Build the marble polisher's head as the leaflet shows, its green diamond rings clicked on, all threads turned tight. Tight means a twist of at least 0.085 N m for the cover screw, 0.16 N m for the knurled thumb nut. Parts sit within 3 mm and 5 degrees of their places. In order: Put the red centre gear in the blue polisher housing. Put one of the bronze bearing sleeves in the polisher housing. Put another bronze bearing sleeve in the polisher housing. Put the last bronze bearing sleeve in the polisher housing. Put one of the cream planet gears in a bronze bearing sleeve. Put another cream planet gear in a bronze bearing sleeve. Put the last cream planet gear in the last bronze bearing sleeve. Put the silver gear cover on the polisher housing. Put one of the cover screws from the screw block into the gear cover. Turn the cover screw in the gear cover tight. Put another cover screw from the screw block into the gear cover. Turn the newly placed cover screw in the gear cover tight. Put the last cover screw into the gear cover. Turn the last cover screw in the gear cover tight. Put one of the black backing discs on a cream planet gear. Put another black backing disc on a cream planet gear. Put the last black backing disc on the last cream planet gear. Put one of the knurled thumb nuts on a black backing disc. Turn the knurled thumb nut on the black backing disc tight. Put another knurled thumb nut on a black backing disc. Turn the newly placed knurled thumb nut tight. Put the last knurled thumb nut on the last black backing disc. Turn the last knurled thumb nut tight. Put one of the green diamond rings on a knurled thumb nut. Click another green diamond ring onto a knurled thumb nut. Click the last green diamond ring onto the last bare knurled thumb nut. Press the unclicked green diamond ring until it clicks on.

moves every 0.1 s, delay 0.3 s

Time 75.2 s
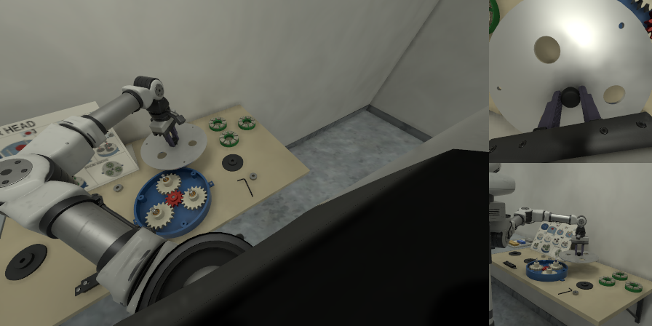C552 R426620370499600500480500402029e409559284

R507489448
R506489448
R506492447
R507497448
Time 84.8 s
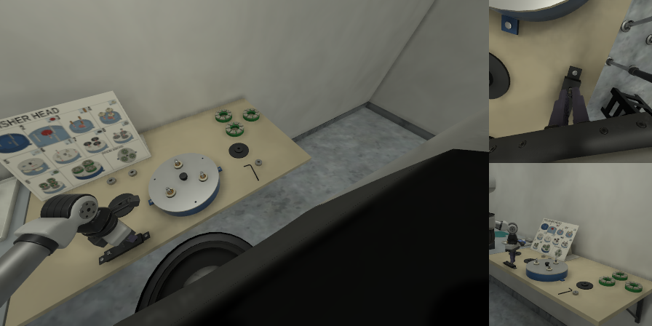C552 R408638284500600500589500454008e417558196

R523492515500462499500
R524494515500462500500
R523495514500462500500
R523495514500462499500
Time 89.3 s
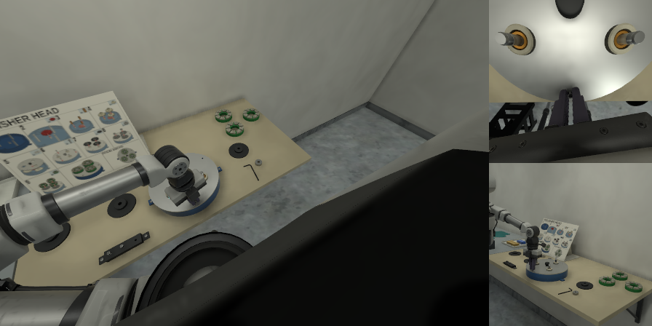C552 R454636313500600500578500562008e403552242

R499501498499556501500
R499501498499556501500
R499501498499556501500
R499501499500556500500e499507499
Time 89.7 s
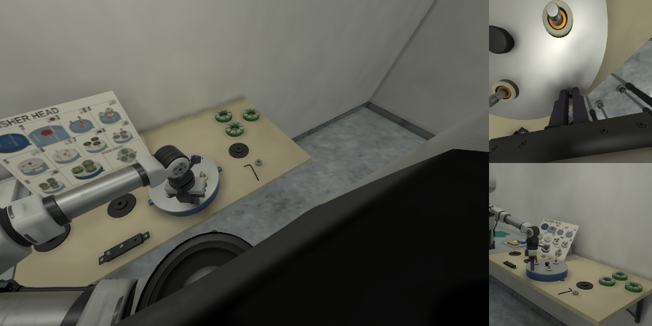C552 R454636313500600501599500485008e402554242

R499501499500556500500
R498501499500556501500
R498501499500557501500
R498501499500557501500
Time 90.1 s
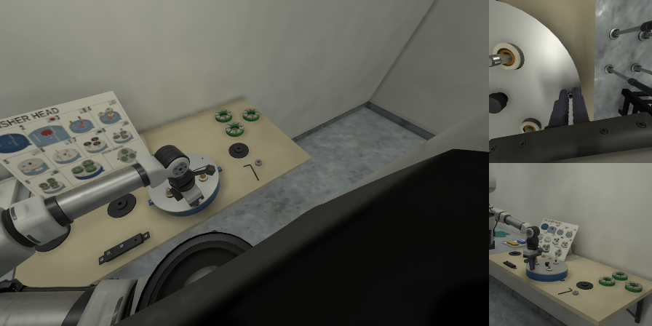C552 R454636313500600500557500418008e402555242

R498501500500556501500
R499501500500556501500
R499501500500556501500e498507499
R499501500501556501500
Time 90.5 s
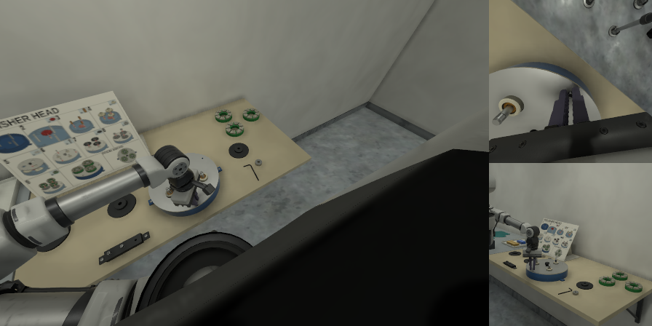C552 R454636313500600500478500403008e402557241

R499501500501556501500
R499501500500556501500
R499501500500556501500
R500501500500556500500
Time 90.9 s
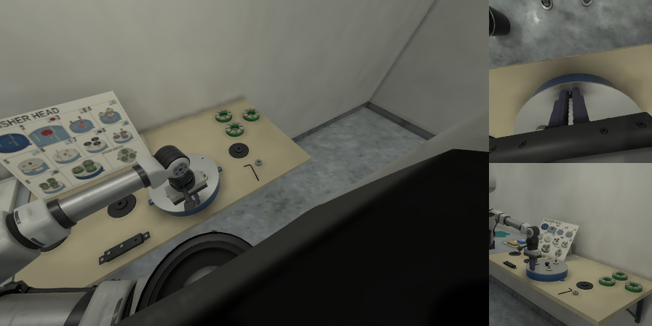C552 R454636313500600500414500450008e401559241

R500501500500552500500
R500501500500533501500
hold
R500501500500502500500
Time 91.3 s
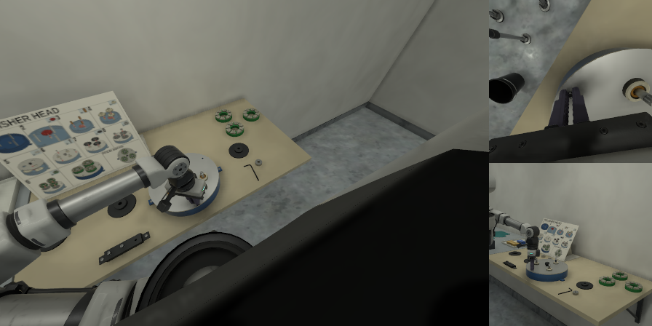C552 R454636313500600500404500529008e401559241

hold
hold
R500501500500499500510
hold
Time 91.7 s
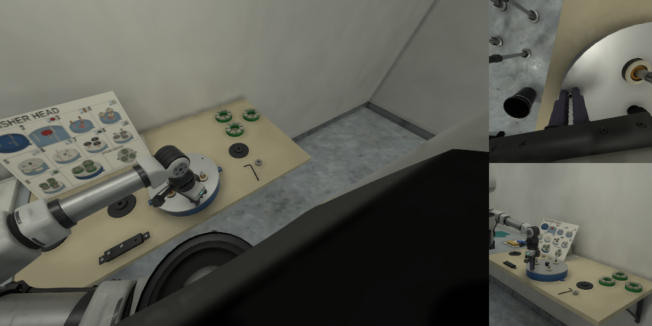C552 R454636313500600500412500547008e401559241

hold
hold
hold
hold
R500500500500496500500
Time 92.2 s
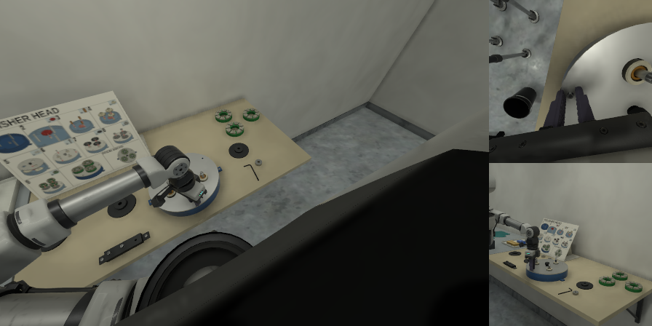C552 R454636313500600500412500547018e401559241

R500500500500477500500
R500499500500457500500
R500499500500446500500
R499499500500444500500
R499500500500444500500e500501500
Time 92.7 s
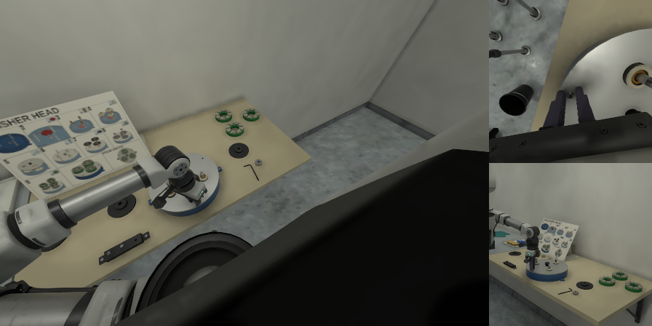C552 R454636313500600500406500534018e401559241

R500500500500444500500
R500500500500444499500
R500500500500444499500
R500500500500443500500
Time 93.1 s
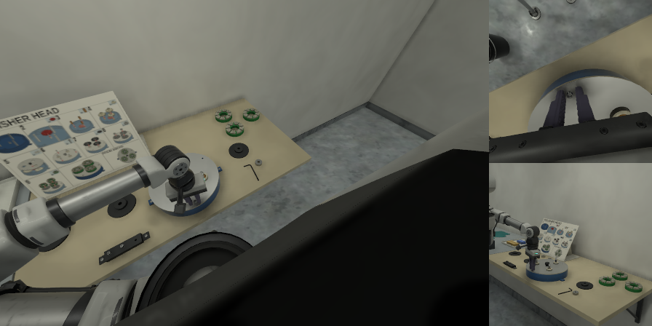C552 R454636313499600500410499456018e401558241

R500500500500443500500
R500500500500444500500
R500500500500444500500
R500500500500444500500
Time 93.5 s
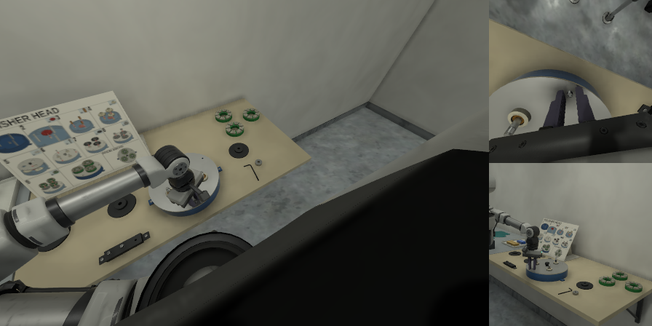C552 R454636313500600500472500404018e402557242

R500500500500444499500
R500500500500444499500
R500500500500443500500
R500500500500443500500
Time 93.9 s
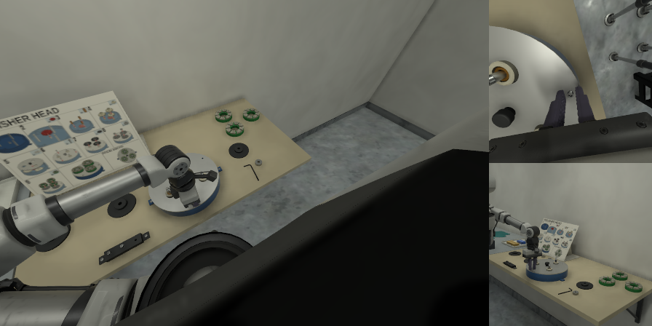C552 R454636313499600500551500414018e402555242

R501500500500444500500
R500500499500444500500
R500500500500444500500e500499499
R500500500500444499500
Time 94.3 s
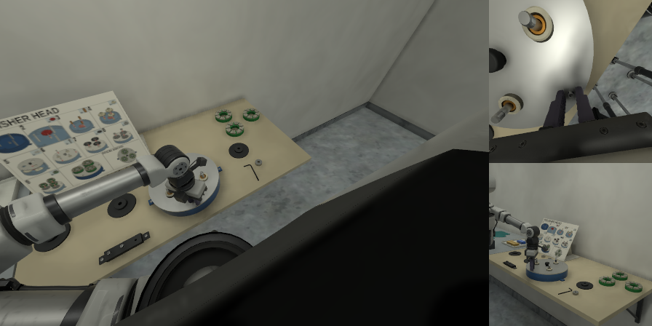C552 R454636313500600500598500480018e402553242

R500500500500444499500
R500500500499444500500
R500500500499444500500
R500500500500444500500
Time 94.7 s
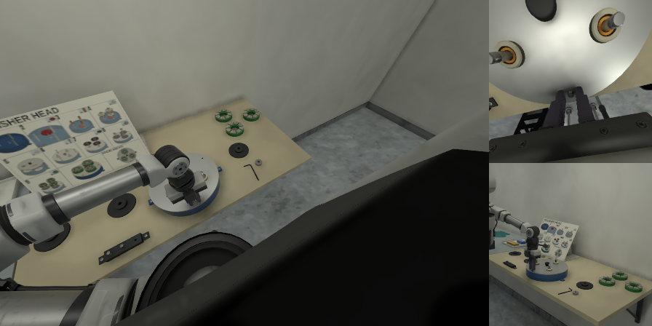C552 R454636313500600500581500558018e403552242

R500500500500443500500
R500500500500443500500
R500500500500448500500
R500500500500467500500
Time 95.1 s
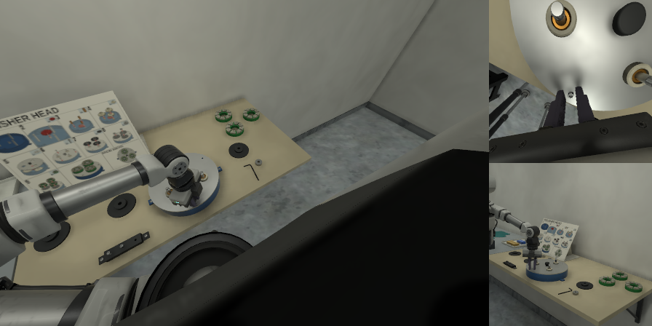C552 R454636313500600500512500599018e403549242

hold
R500500500500498500500
R500500500500500500482
hold
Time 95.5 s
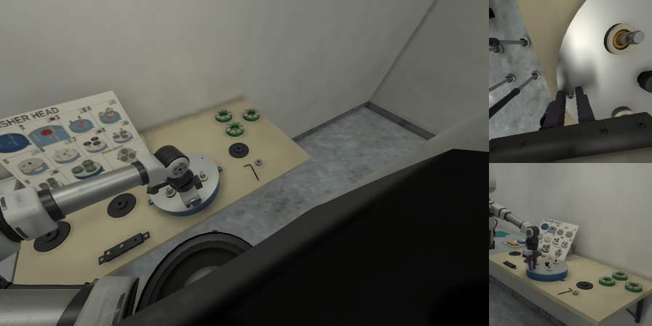C552 R454636313500600500446500584018e404547243

hold
hold
hold
hold
R500500500500504500500
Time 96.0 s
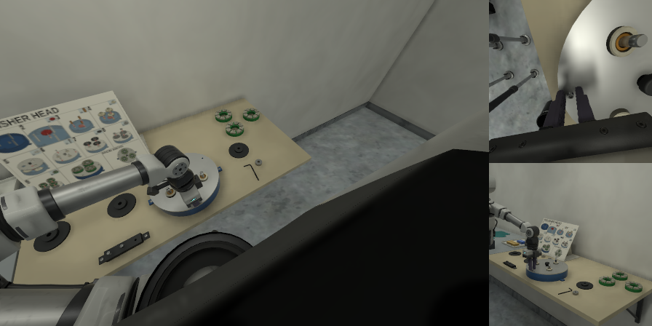C552 R454636313500600500444500583018e404547243

R500500500500523500500e498506499
R500500500500544500500
R500500500500554500500
R500500499500556500500
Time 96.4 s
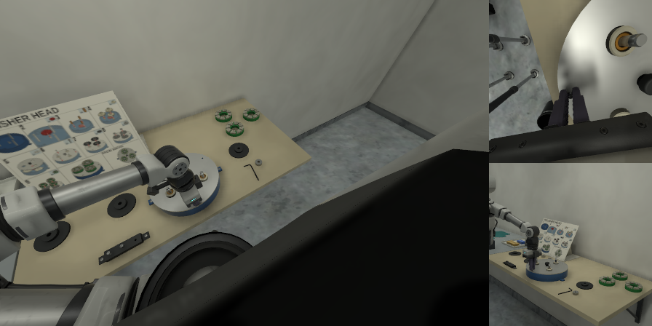C552 R454636313500600500446500584009e404547243

R500501499500556500500
R500501499500556500500
R500501499500556500500
R500501499500556500500e498508499
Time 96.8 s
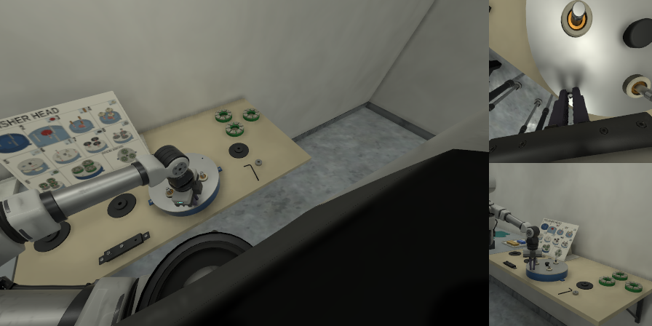C552 R454636313500600500515500599009e403550242

R500501499500557500500
R500501498500557500500
R500501498500556500500
R500501498500556500500
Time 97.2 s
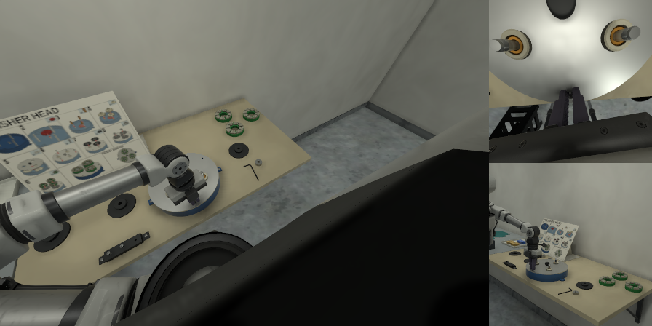C552 R454636313500600500583500556009e403552242

R499501498500556500500
R499501498500556501500
R499501498500556501500
R499501498500557501500e499506499
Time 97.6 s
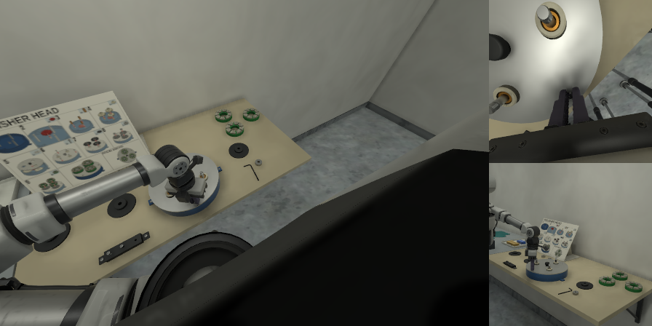C552 R454636313500600500597500477009e402554242

R499501499500557501500
R498501499500556501500
R498501499500556501500
R498501499500556501500
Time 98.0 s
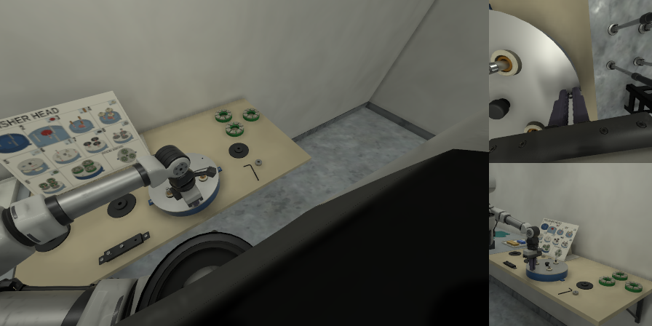C552 R454636313500600500549500413009e402555242

R498501499500556501500
R498501500500556501500e499505499
R498501500500556501500
R498501500501556501500
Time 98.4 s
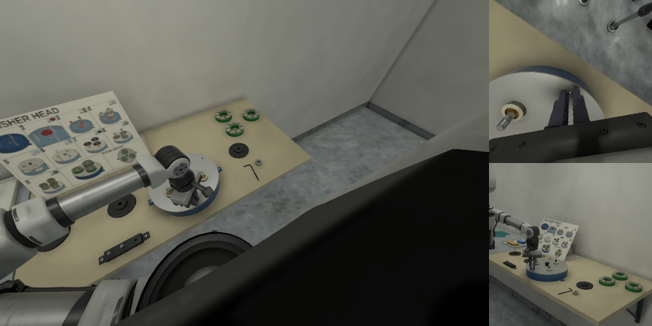C552 R454636313500600500468500405009e401557242

R499501500501557501500
R499501500500557501500
R499501500500556501500
R499501500500552501500
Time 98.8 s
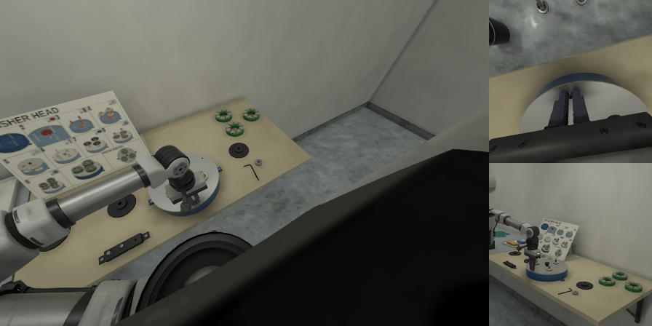C552 R454636313500600500409500459009e401558241

R499501500500533500500
R500501500500513500500
hold
hold
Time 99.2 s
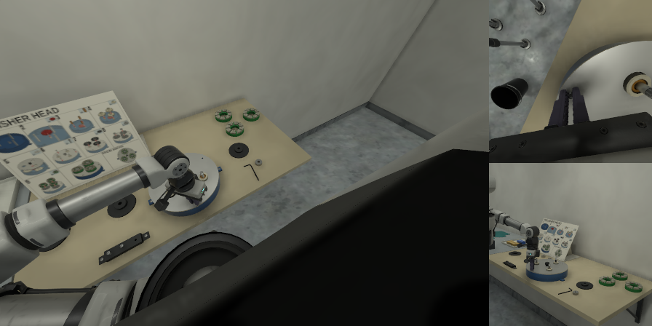C552 R454636313500600500407500538009e401558241

R500501500500499500510
hold
hold
hold
R499500501500496500500
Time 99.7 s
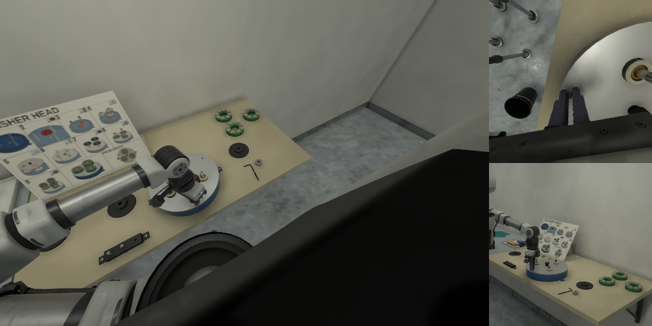C552 R454636313500600500412500548009e401558241

R499500501500477500500e499503499
R500500500500456500500
R500500500500446500500
R500500500500444500500
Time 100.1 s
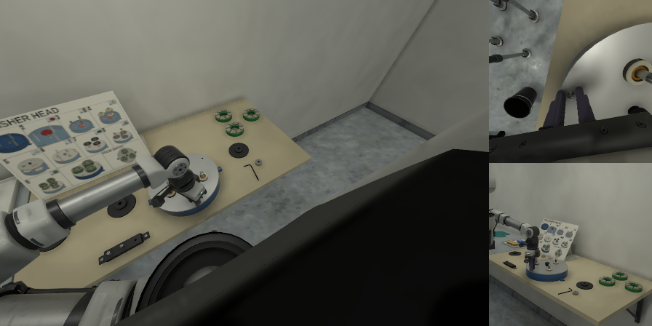C552 R454636313500600500411500546018e401558241

R500500500500444500500
R500500500500444500500
R500500500500443500500
R500500500500443499500
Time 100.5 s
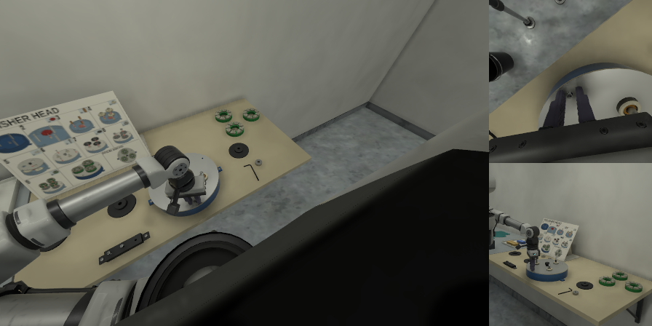C552 R454636313500600500403500476019e401558241

R501500500500444499500
R500500500500444500500
R500500500500444500500
R500500500500443500500
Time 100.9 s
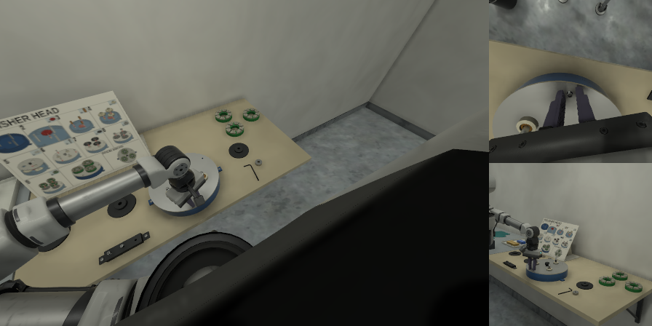C552 R454636313499600500452500412019e402557242

R500500500500443499500
R500500500500444499500
R500500499500444500500
R500500500499444500500
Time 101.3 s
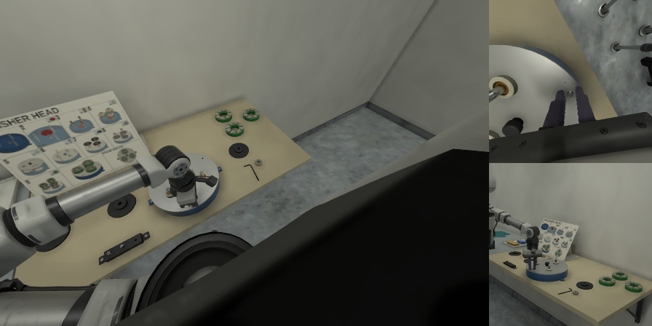C552 R454636313499600500532500405019e402555242

R500500500500444500500e500499500
R500500500500443500500
R500500500500443500500
R501500500500444499500
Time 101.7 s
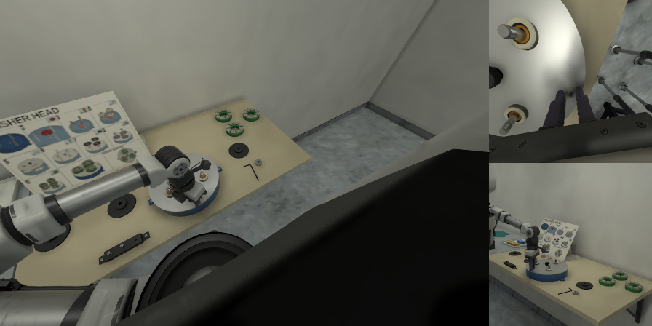C552 R454636313500600499591500460019e402554242

R500500500500444499500
R500500500500444500500
R500500500500443500500
R500500500500443500500
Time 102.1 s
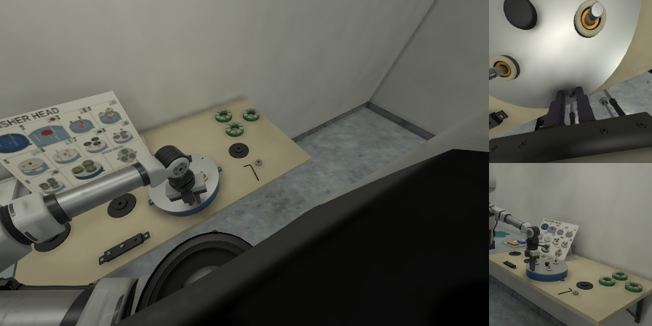C552 R454636313500600500591500540019e402553242

R500500500499444500500
R500500500499444500500
R500500500500444500500
R500500500500447500500
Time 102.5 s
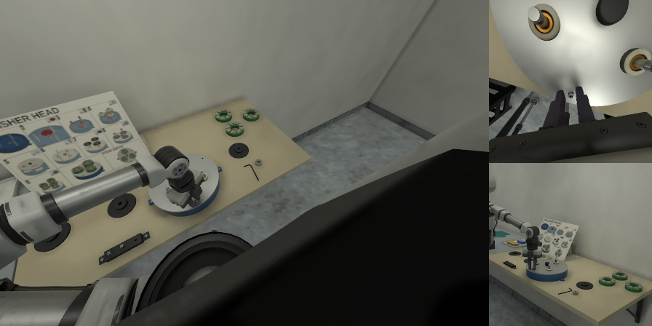C552 R454636313500600500531500595019e403550242

R500500500500466500500
hold
hold
R500500500500500500481
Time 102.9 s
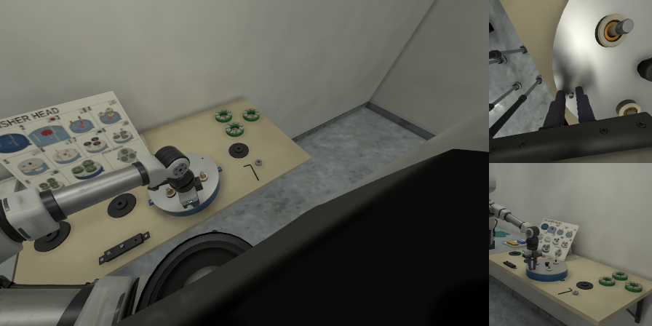C552 R454636313500600500453500588019e404548243

hold
hold
hold
hold
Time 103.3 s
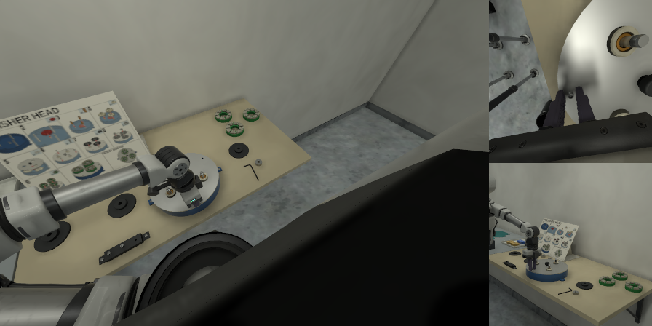C552 R454636313500600500444500583019e404547243

hold
R500500500500504500500
R500500500500523500500
R500500500500544500500e497508497
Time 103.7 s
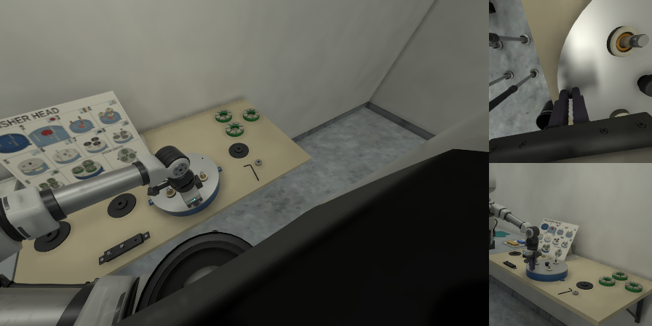C552 R454636313500600500444500583008e404547243

R500500500500554500500
R500500499500556500500
R500500499500556500500
R500500499500557500500
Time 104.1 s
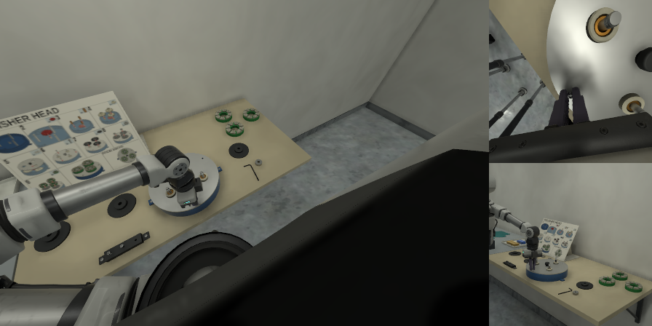C552 R454636313500600500483500599008e404549243

R500500499500557500500
R500500499500556500500
R500500499500556500500e498508498
R500500499500557499500
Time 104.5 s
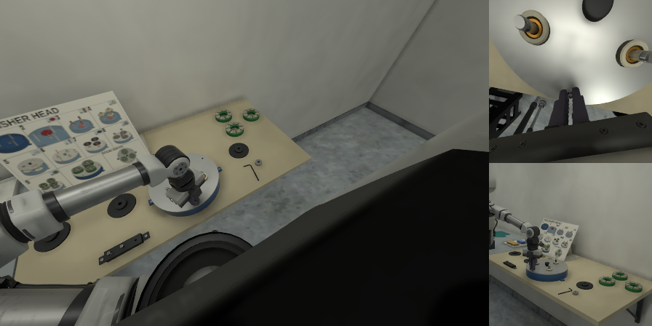C552 R454636313500600500561500579008e403551243

R500500499500557500500
R499500499500556500500
R499500499500556500500
R499500499500556500500
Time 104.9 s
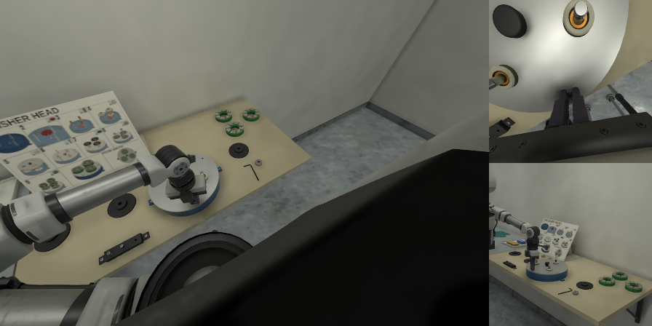C552 R454636313500600500600500508008e402553243

R499500499500557500500
R499500499500557500500
R499500499500556501500e499506499
R499500499500556501500
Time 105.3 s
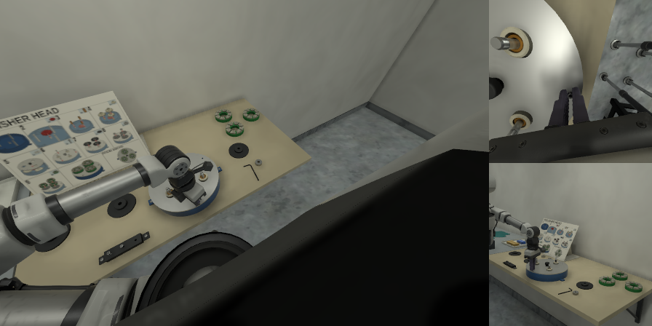C552 R454636313500600500574500432008e402554242

R499501499500556500500
R499501499500557500500
R499501500500557500500
R499501500501556500500
